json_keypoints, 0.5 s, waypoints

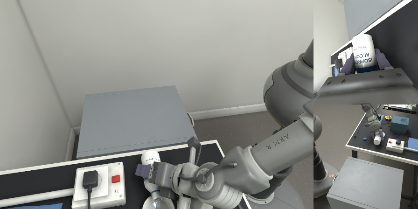R 333 530 42, 75 -6 -66, -58 -53 -61, 55. Camera 161 749 542, 42 -61 -67, -82 -57 1
{"arm": {"points": [243.0, 537.1, 120.9, 354.9, 549.6, 64.9, 311.0, 509.6, 18.8]}}

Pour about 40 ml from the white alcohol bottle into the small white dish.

{"arm": {"points": [240.3, 537.7, 121.0, 350.9, 546.3, 64.7, 313.9, 510.7, 24.4]}}
